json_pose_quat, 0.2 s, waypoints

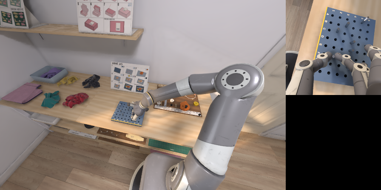R 419 346 68, 0 47 -88, 98 15 8, 4, tips 0 -15 175, 30 94 176, 0 13 177, -30 96 176. Base. Camera 18 174 758, 67 15 -72, 21 -98 0
{"arm": {"position": [0.419, 0.346, 0.068], "rotation": [0.157, -0.623, -0.743, -0.188], "gripper": 0.004, "thumb": [0.000, -0.015, 0.175], "index": [0.030, 0.094, 0.176], "middle": [0.000, 0.013, 0.177], "ring": [-0.030, 0.096, 0.176]}, "base": [0.000, 0.000, 0.000]}

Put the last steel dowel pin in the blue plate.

{"arm": {"position": [0.419, 0.346, 0.059], "rotation": [0.157, -0.624, -0.743, -0.187], "gripper": 0.000, "thumb": [0.000, -0.007, 0.172], "middle": [0.000, 0.000, 0.171]}}
